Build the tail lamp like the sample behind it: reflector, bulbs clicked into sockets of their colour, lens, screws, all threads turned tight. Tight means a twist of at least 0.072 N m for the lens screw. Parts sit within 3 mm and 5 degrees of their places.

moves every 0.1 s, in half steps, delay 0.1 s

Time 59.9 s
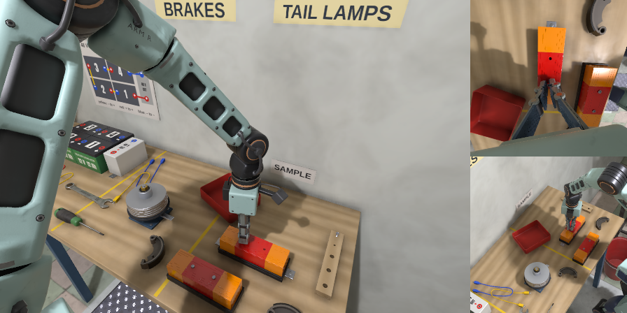C533 R510634358500600500462500408008e458501324

R499504502499620502500
R501504503497622501500
R501504503497622501500e460528530
R501504503498622499500
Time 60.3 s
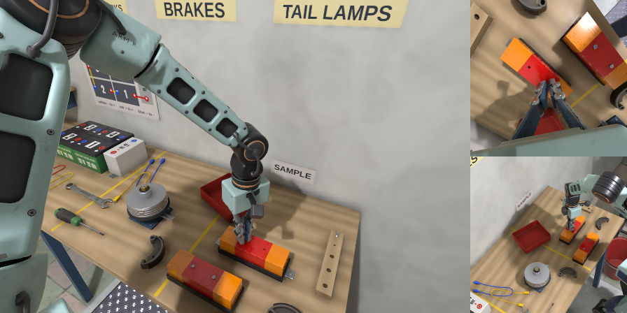C533 R510634358499600500404499471008e451506329

R501504503498620499500e459532527
R501504503500622500500
R502504504500620500500e465536526
R502504504498620499500
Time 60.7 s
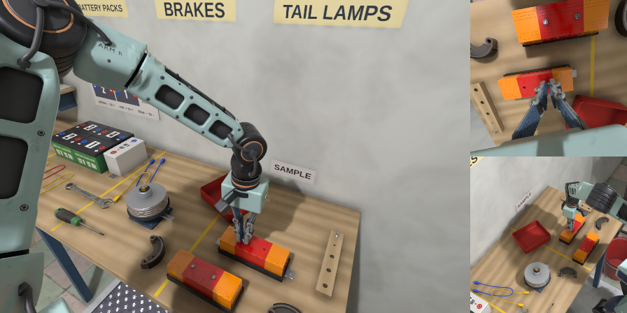C533 R510634358499600500417499556008e443512334

R502504504498622499500e467540525
R503504502500622500500
R503504502500622500500e472540521
R503504502498620499500
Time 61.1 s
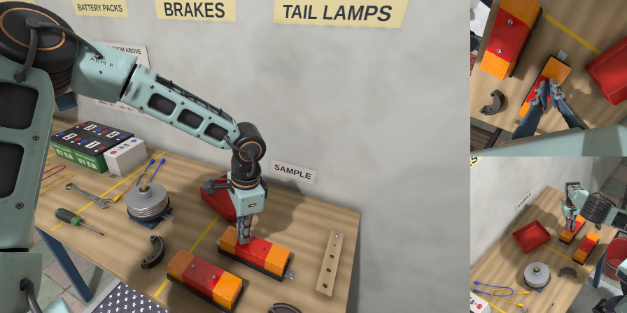C533 R510634358499600501491499600008e437519338

R503504502498622499500e475542520
R503504502498622499500
R504504500498620499500e479540516
R504504500498622499500
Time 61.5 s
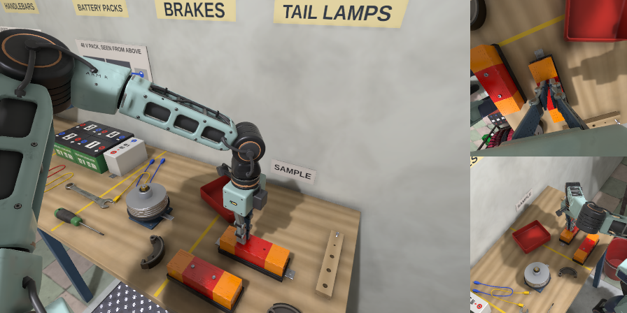C533 R510634359500600500572500569008e432527342

R504504500498620499500e483538513
R503504499498620499500
R503504499498622499500e486538513
R503504499499620502500
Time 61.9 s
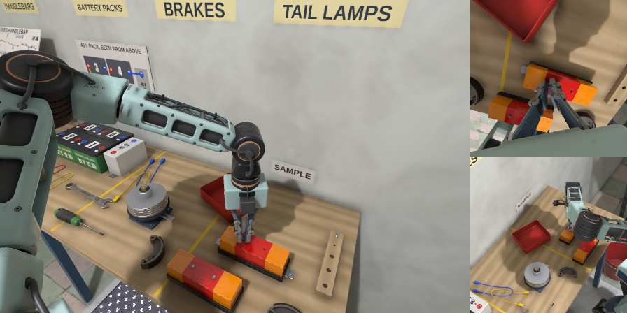C533 R510634359500600500599500487008e428534344

R503504499497610501500e490532510
R503504499498570499500
R502504501498528499500
hold
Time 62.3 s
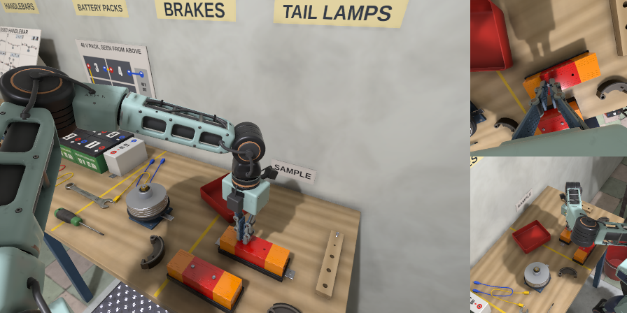C533 R510634359500600500579500439008e427538345

hold
R500500500501474498510
R500496500501444498507e500488496
R500496500500412500500
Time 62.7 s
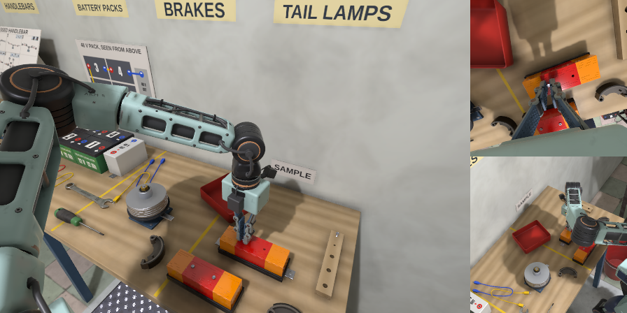C533 R510633358500600500589500455017e427536345

R500496500500390500500e509472492
R500498500501382498500
R500500500501382498500e513470489
R500500500502380501500e515470490
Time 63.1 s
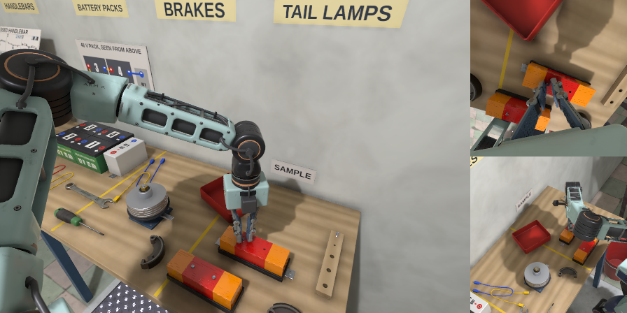C533 R510633359500600500593500537015e430530343

R500500500500380500500
R500500500500382500500e517466487
R500500500500382500500
R500500500502380501500e522466485
